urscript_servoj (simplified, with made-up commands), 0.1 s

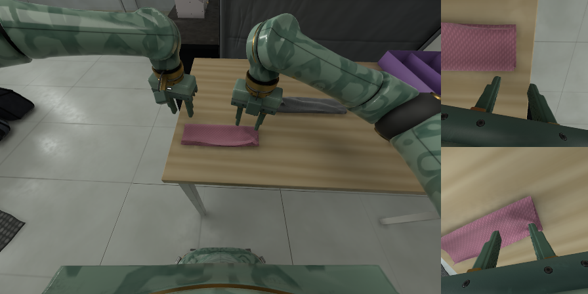R joints 93 26 -69 104 127 -130 -43, 519 -81 66, 1 6 -100, -28 -96 -6, 46. L joints 122 28 -108 95 126 -91 77, 573 120 63, 7 -1 -100, 26 96 1, 46. Torso joints 164. Base. Head 0 57. Camera 220 0 401, 54 0 -84, 0 -100 0
right: servoj([1.6196, 0.4501, -1.2074, 1.8148, 2.2194, -2.2636, -0.7469])
right: rq_move(148)
left: servoj([2.1324, 0.4888, -1.8819, 1.6650, 2.1937, -1.5897, 1.3369])
left: rq_move(149)
set_torso([0.164])
set_base([0.000, 0.000, 0.0000])
set_head([-0.0020, 0.9989])

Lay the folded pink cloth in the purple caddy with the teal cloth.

right: servoj([1.5711, 0.4806, -1.1811, 1.8349, 2.2089, -2.2917, -0.8674])
left: servoj([2.1386, 0.4844, -1.9097, 1.7261, 2.2022, -1.5473, 1.4856])
set_base([0.000, 0.000, -0.0004])
set_head([-0.0049, 0.9983])
